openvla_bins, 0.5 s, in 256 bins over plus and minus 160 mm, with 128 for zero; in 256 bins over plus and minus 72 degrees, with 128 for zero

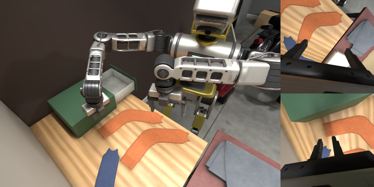R -203 104 721, -13 57 81, 71 -52 48, 28. L 107 69 593, 17 72 68, 92 13 -36, 110. Base. Camera 1576, -2 -69 -72

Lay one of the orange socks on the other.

128 128 128 128 128 128 64 116 112 246 127 116 127 255 128 128 128
